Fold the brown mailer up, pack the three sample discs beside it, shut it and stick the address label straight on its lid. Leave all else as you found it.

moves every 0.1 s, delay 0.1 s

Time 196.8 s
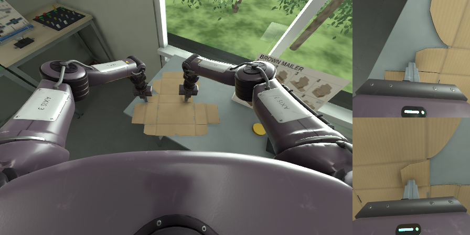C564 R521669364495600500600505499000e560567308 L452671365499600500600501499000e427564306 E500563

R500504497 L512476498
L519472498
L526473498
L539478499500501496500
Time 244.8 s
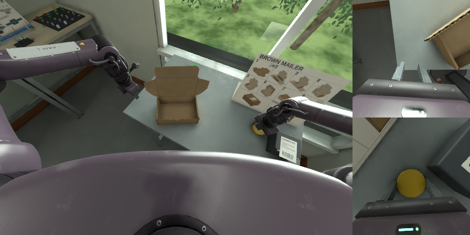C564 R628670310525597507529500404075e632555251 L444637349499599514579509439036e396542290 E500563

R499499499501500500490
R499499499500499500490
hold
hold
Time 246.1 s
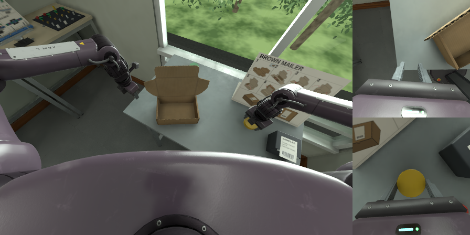C564 R607657315523597513549500413074e631552253 L444636350499599514579509439036e396542290 E500563

R446491511500484500500
R446491511500484500500
R446491511500483500500
R446490512500484501500e475498538
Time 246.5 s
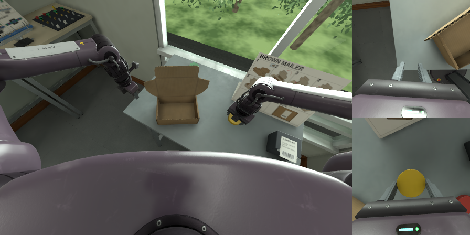C564 R584653321519596518569500428074e626553268 L444636349499599514579509439036e396542290 E500563

R446490512500484501500e473496538
R446491512500484500500
R447491511500484500500
R446490511500484500500
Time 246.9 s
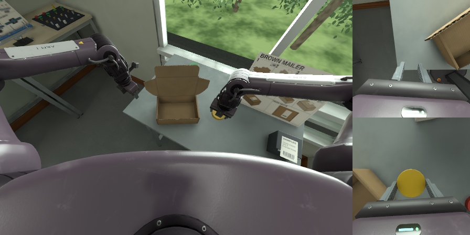C564 R560648327514597522585500447074e615551284 L444636349499599514579509439036e396542290 E500563

R447491511500484500500
R446491511500484501500
R446492511501484501500e461497523
R447494512501484500500
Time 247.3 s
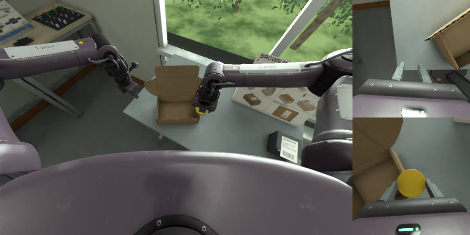C564 R536645332508597524595500470074e599551297 L444636349499599514579509439036e396542290 E500563

R447497512500483500500
R447502511500484500500
R451508511501485501500
R465522507501489501500
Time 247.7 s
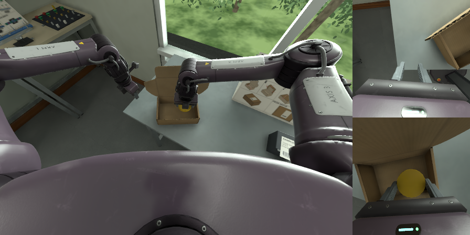C564 R513646338502597526600499494074e581552306 L444636349500599514579509439036e396542290 E500563

R480537504500494501500
R492546502500497501500e482523500
R500545500
R503531499501500500500
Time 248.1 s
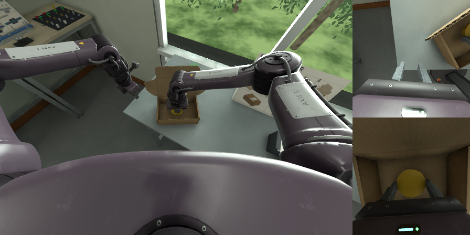C564 R504663340499597525600500504074e570560307 L445636349500599514579509439036e396542290 E500563

R503517498501500500520
R502505499
hold
hold
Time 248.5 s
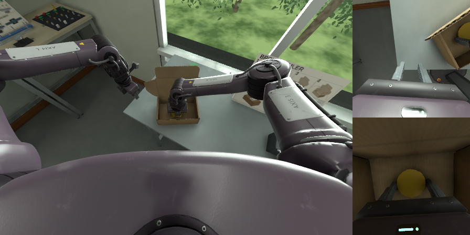C564 R504670340499597526600500504087e568565307 L444637349500599514579509439036e396542290 E500563

hold
R501500499
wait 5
R502499499
R503499499
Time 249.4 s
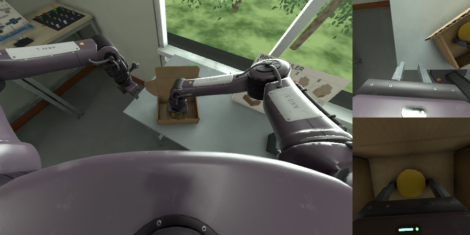C564 R504670340499597526600500504094e568565307 L444637349500599514579509439036e396542290 E500563

hold
hold
hold
R500478499
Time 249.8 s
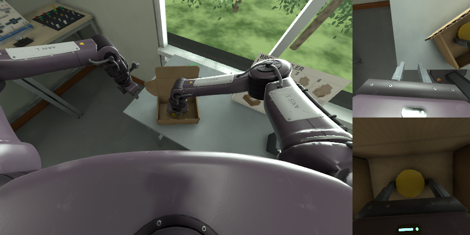C564 R505670340499597526600500504094e569565307 L444637349500599514579509439036e396542290 E500563

R501456499
R506447499500501500500
R513451498500502500500
R528464496500505499500
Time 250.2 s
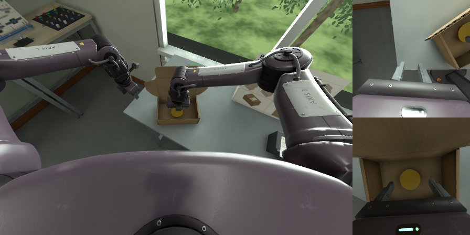C564 R506652340499596526600500503094e573557307 L444637349500599514579509439036e396542290 E500563

R543477495501507499500
R551486495501508500500e541487487
R553491495501509500500e540489484
R553494494501509499500e539496482
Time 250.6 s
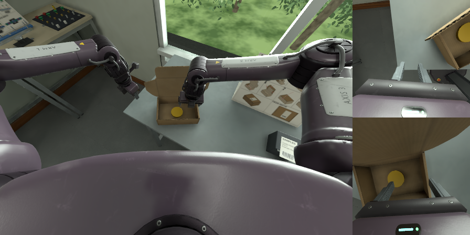C564 R525643338502596528600500492094e588550303 L444637349500599514579509439036e396542290 E500563

R554494493501508499500e540497478
R553493493501508499500
R553493494502509499500
R553494494502509499500
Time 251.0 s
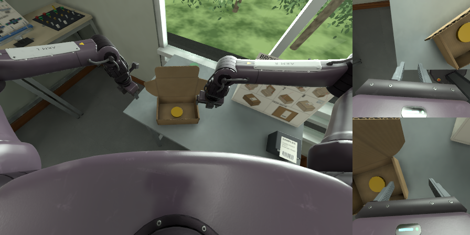C564 R548640336507595529598499479094e606547293 L444637349500599514579509439036e396542290 E500563

R553494494501508499500
R552493494501508499500
R552493494501509499500
R553494494501509500500e523499463
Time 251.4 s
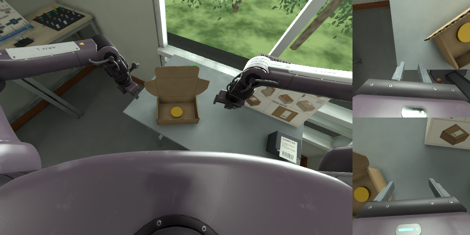C564 R571637333512595530594499467094e620547277 L444637349500599514579509439036e396542290 E500563

R553494494502509500500e520499462
R552493494502509499500
R552493493501508499500
R552492494501508499500
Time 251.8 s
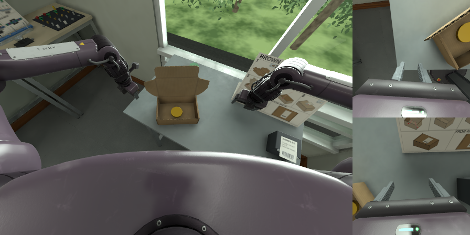C564 R594635331516594530589499454094e629547259 L444636349499599514578509439036e396542290 E500563

R552493494502509499500
R552493494502509499500
R552493493501509499500
R552493493501508499500
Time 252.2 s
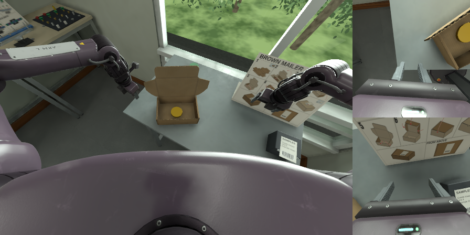C564 R618632328521593529582500443094e633549244 L444636349499599514579509439036e395542290 E500563

R548494494502508499500
R529496496
hold
R499498499
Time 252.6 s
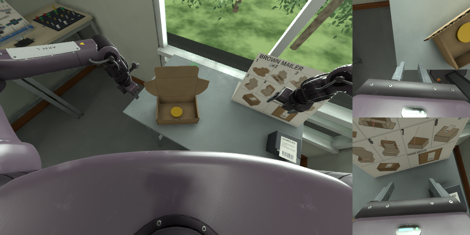C564 R634630327524593529577500436094e633551236 L444636350499599514579509439036e395542291 E500563

hold
R499499499500501500500
hold
B501500503
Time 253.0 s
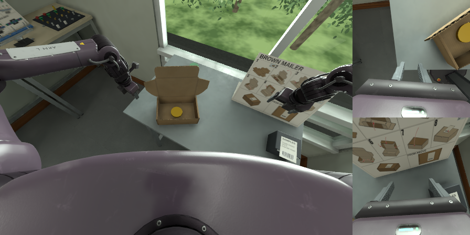C564 R634630327524593529576500435094e634550235 L444637349499599514579509439036e396542290 E500563

B504501511
B508502522
B513503534
B517503545
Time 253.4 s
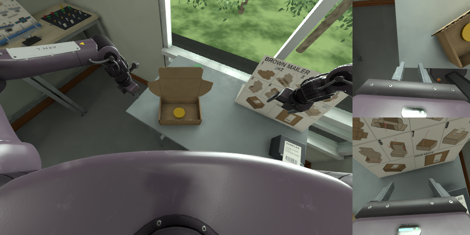C564 R634630327524593529576501435094e633551234 L444636350499599514579509439036e396543292 E500563

B521504555
B524505562
B526506568
B527507573
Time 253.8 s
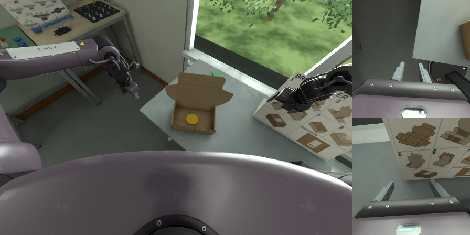C564 R634630327524593529576500435094e634550231 L444637350499599514578509439036e397543292 E500563

B528508576
B528507576
B527507575
B526507572
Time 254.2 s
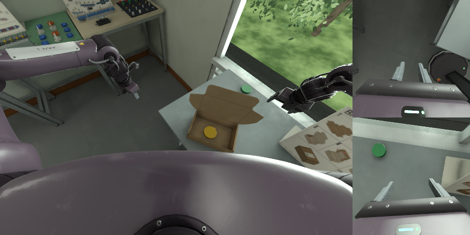C564 R634630326524593529576500435094e634550230 L444637349500599514579509439036e398542291 E500563

B525506566
B522505559
B519504552
B515503542
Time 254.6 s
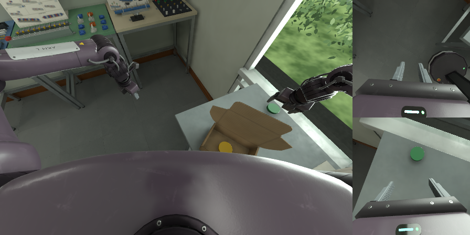C564 R634630326524593528576500435094e634550231 L444637349500599514579509439036e397542291 E500563

B511502530
B507502519
hold
hold
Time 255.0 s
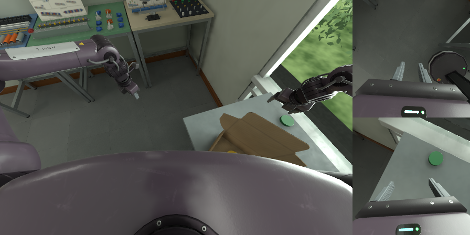C564 R634630326524593529576500435094e634550234 L444636349500599514579509439036e396542290 E500563

hold
hold
hold
hold
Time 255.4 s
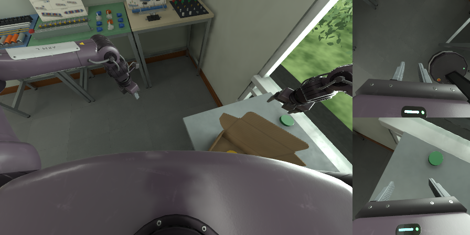C564 R634630327524593529576500435094e633550236 L444636350499599514578509439036e395542291 E500563

hold
hold
hold
hold
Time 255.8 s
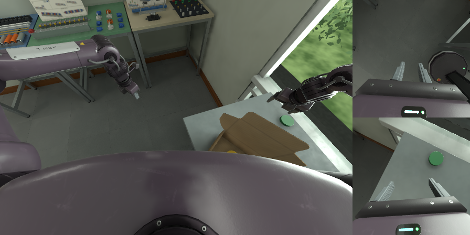C564 R634630327524593529576500435094e634550236 L444637349499599514578509439036e396542290 E500563

R516510498
R532522498
R539527497
R539526496
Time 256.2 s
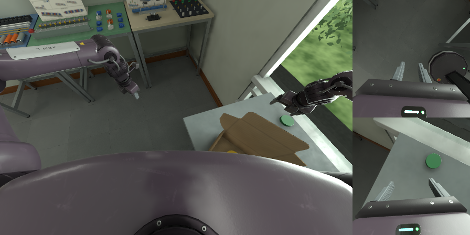C564 R644637326524593528576500435094e634551235 L444636350499599514579509439036e396542290 E500563

R538526496
R537525497
R537525497
R538525497
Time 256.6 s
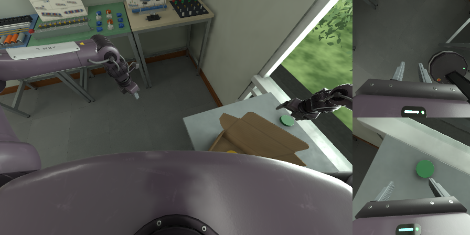C564 R661649325524593528576500435094e633551238 L444636350499599514578509439036e395542290 E500563

R537526497
R535524497
R521513497
R506503498
